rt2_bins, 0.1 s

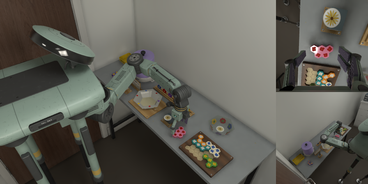R 585 -185 56, 0 0 -100, 96 30 0, 95. Base. Camera -10 -869 1131, 34 65 -67, 86 -50 -5

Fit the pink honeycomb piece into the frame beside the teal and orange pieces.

0 128 128 120 128 128 128 53 128 128 128
